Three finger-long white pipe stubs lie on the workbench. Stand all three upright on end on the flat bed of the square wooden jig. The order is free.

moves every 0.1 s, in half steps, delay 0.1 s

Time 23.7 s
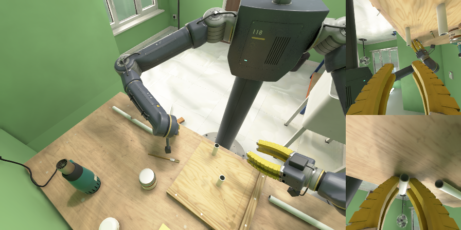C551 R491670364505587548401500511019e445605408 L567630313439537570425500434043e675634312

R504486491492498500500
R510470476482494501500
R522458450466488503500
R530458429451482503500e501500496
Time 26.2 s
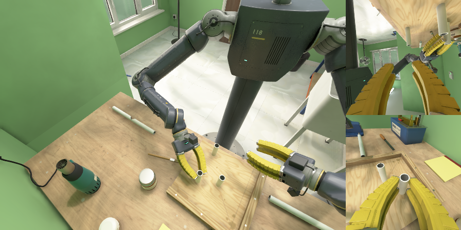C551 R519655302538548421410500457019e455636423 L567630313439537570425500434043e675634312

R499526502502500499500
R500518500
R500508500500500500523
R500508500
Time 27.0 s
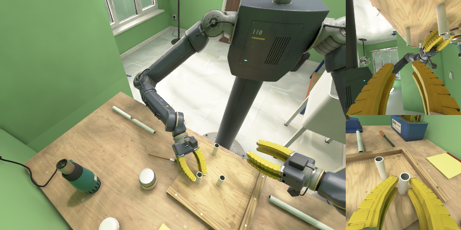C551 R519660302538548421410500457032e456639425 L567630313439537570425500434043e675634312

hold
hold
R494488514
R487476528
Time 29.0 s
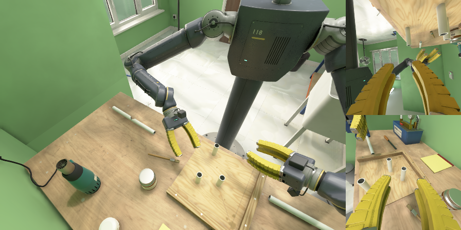C551 R510643322538549422410500456061e445622443 L567630313439537570425500434043e675634312

hold
hold
hold
hold
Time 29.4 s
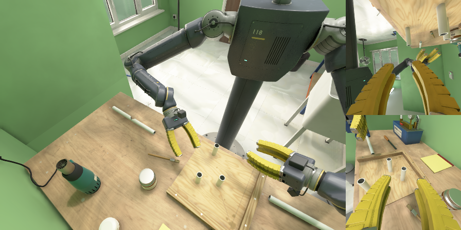C551 R510643322538549422410500456061e445622443 L567630313439537570425500434043e675634312

done
